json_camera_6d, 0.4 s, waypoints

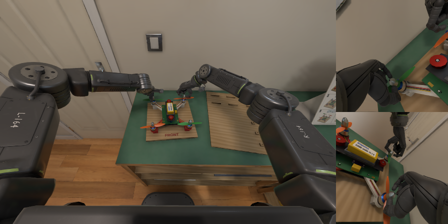R 97 -94 691, -1 64 77, -94 -26 21, 12, tips 14 22 90, 14 57 92, 5 36 62, -8 34 55, -18 33 48. L -95 -81 683, 0 65 76, -1 76 -65, 12, tips 15 -22 90, 15 -57 92, 5 -36 60, -8 -34 51, -18 -33 47. Base. Head 0 50. Camera 563, 0 -64 -77
{"right": {"position": [0.097, -0.094, 0.691], "rotation": [-0.337, 0.719, -0.608, -0.942, -0.262, 0.211], "gripper": 0.012, "thumb": [0.014, 0.022, 0.090], "index": [0.014, 0.057, 0.092], "middle": [0.005, 0.036, 0.062], "ring": [-0.008, 0.034, 0.055], "little": [-0.018, 0.033, 0.048]}, "left": {"position": [-0.095, -0.081, 0.683], "rotation": [1.000, 0.005, -0.007, -0.008, 0.758, -0.653], "gripper": 0.012, "thumb": [0.015, -0.022, 0.090], "index": [0.015, -0.057, 0.092], "middle": [0.005, -0.036, 0.060], "ring": [-0.008, -0.034, 0.051], "little": [-0.018, -0.033, 0.047]}, "base": [0.000, 0.000, 0.000], "head": [0.002, 0.871]}

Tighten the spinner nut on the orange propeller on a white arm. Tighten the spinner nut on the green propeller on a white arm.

{"right": {"position": [0.099, -0.095, 0.692], "rotation": [-0.339, 0.719, -0.607, -0.941, -0.263, 0.214], "gripper": 0.012, "thumb": [0.014, 0.023, 0.090], "index": [0.015, 0.057, 0.091], "middle": [0.005, 0.036, 0.061], "ring": [-0.008, 0.034, 0.055], "little": [-0.018, 0.033, 0.049]}, "left": {"position": [-0.093, -0.081, 0.682], "rotation": [0.678, -0.563, 0.473, 0.735, 0.518, -0.437], "gripper": 0.012, "thumb": [0.015, -0.022, 0.090], "index": [0.015, -0.056, 0.091], "middle": [0.005, -0.036, 0.062], "ring": [-0.008, -0.034, 0.054], "little": [-0.018, -0.033, 0.048]}, "base": [0.000, 0.000, 0.000], "head": [0.001, 0.871]}
